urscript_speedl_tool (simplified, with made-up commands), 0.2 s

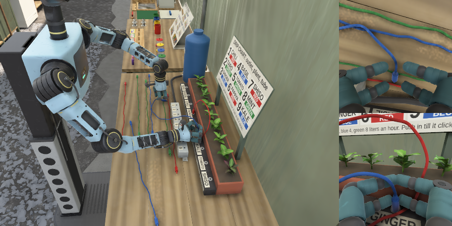R 196 848 913, 94 0 33, 33 0 -94, 0, tips 19 -3 110, 19 6 110, -19 11 108, -19 -11 108. L -28 898 1229, 0 100 0, -32 0 95, 20, tips 18 18 110, 19 -18 109, -19 -18 109, -19 17 109. Base. Camera 926, 2 63 77, 100 -3 0

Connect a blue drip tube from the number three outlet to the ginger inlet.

right: speedl(in_tool([0.000, 0.000, 0.000, 0.00, 0.00, 0.00]), a=5)
right: rq_move(255)
right: set_thumb([0.000, 0.000, 0.000])
right: set_index([0.000, 0.000, 0.000])
right: set_middle([0.000, 0.000, 0.000])
right: set_ring([0.000, 0.000, 0.000])
left: speedl(in_tool([0.001, 0.004, 0.001, -0.04, -0.01, 0.17]), a=5)
left: rq_move(211)
left: set_thumb([0.000, 0.000, 0.000])
left: set_index([0.000, 0.000, 0.000])
left: set_middle([0.000, 0.000, 0.000])
left: set_ring([0.000, 0.000, 0.000])
set_base([0.000, 0.000, 0.00])
